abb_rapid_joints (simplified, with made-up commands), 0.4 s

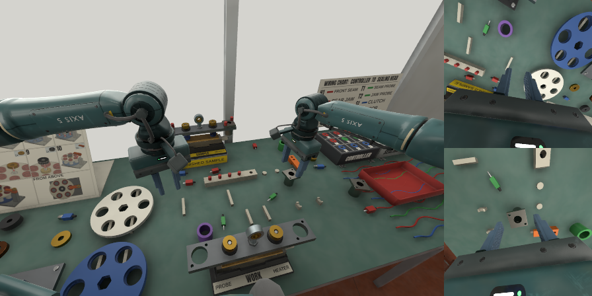R joints 93 18 -99 62 -84 83 -79, 583 -114 88, 1 0 -100, 84 54 1, 64. L joints 97 56 -88 126 -82 95 -71, 361 203 158, 1 0 -100, -63 78 0, 27. Torso joints 401. Base. Camera 114 19 483, 78 17 -60, 22 -98 0
T_ROB_R: MoveAbsJ [92.7,17.9,-99.3,62.1,-84.1,83.1,-78.7], v10, fine, tool0;
T_ROB_R: g_MoveTo 63.8;
T_ROB_L: MoveAbsJ [97.1,56.2,-87.6,125.5,-82.4,94.5,-71.5], v10, fine, tool0;
T_ROB_L: g_MoveTo 27.2;
Set_torso [400.5];
Set_base [0.0,0.0,0.0];

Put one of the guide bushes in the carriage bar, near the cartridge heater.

T_ROB_R: MoveAbsJ [90.9,18.5,-99.9,61.7,-85.0,81.3,-79.5], v40, fine, tool0;
Set_base [-0.2,-0.1,0.0];
